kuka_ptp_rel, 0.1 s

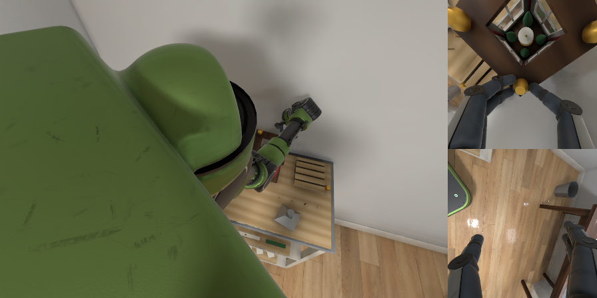R joints 21 -21 111 0 -105 0, 340 -317 110, 40 -15 -90, 85 -31 43, 126, tips 0 -75 146, 12 74 147, -12 74 147. L joints 28 29 68 -34 -81 -114, 575 541 212, 0 -5 -100, -5 100 -5, 22, tips 0 20 145, 12 -19 146, -12 -20 146. Torso joints 842. Base. Head 68 55. Camera 61 68 998, 22 54 -82, 93 -38 0

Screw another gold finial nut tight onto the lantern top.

L: PTP_REL {A1 0.16, A2 3.02, A3 -5.37, A4 1.26, A5 -5.88, A6 11.53}
L: GRIP(16.4)
L: SET_thumb({thumb_x 0.0, thumb_y -2.9, thumb_z 1.1})
L: SET_index({index_x 0.0, index_y 2.5, index_z 0.0})
L: SET_middle({middle_x 0.0, middle_y 2.0, middle_z 0.3})
